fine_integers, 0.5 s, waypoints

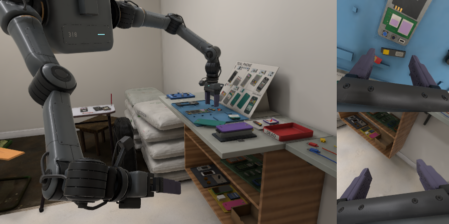R 592 -242 60, 14 84 -52, 92 8 37, 94. L 323 636 43, 0 0 -100, -89 46 0, 71. Base. Camera 918 -653 412, -55 78 -28, 82 57 -3
59177,-24156,5958,-14387,-19331,-11961,9400,32304,63565,4330,-16394,26795,-5,7137,0,0,0

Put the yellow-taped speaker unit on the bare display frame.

59195,-24180,5959,-14388,-19331,-11961,9400,32147,63593,1689,-16590,26664,-4,6468,12,5,-4
